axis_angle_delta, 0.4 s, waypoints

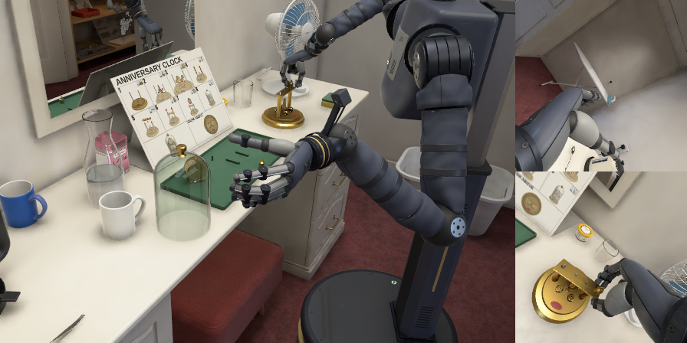R 371 -510 136, -1 0 -100, 94 -34 -1, 24, tips 15 27 125, 24 67 125, 6 67 126, -10 40 66, -21 39 59. L 447 561 390, 97 20 12, 19 -98 10, 96, tips 15 12 123, 21 -106 124, 4 -106 125, -13 -107 122, -28 -104 102. Camera 373 1229 762, 5 -86 -51, -99 -9 5

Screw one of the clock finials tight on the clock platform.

right position: 0.1 -0.2 0.1; rotation: 0.01 -0.03 1.00 28.8; gripper: 2.5; thumb: 0.0 0.0 0.0; index: 0.0 0.1 0.0; middle: 0.0 0.0 0.0; ring: 0.0 0.0 -0.1; little: 0.0 0.0 0.0
left position: 0.1 0.0 0.0
